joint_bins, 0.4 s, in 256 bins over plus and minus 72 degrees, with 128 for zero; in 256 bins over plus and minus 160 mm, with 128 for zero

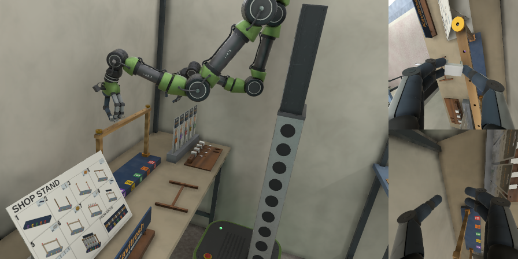R joints -16 -1 105 -26 -51 -157, 579 -145 330, 31 -12 -94, -95 3 -31, 43, tips 0 -30 145, 12 30 146, -12 29 147. L joints 19 25 85 5 -92 140, 575 431 371, -32 25 -91, 88 -28 -38, 28, tips 0 24 146, 12 -21 147, -12 -22 146. Torso joints 823. Base. Camera -125 1424 794, 30 -88 -36, -93 -36 10

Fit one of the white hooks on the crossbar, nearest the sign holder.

128 128 128 128 128 128 87 128 128 128 128 128 128 128 128 128 135 133 118 130 139 150 27 128 128 128 128 128 128 128 128 128 128 128 128 128
